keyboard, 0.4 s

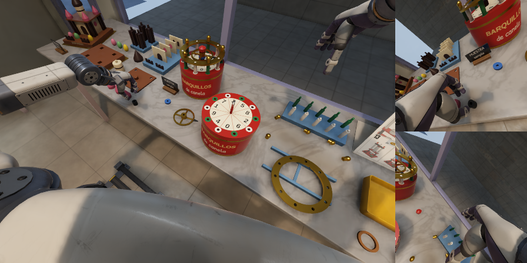R 341 240 397, 0 100 0, 26 0 97, 96, tips 15 -12 123, 21 106 124, 4 106 125, -13 107 122, -28 104 102. L -298 486 516, 1 100 4, -33 4 -94, 30, tips 15 -24 124, 24 -69 125, 6 -69 125, -10 -40 66, -22 -39 60. Camera 552, 0 84 55, 100 0 0

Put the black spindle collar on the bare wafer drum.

L> f3 w1
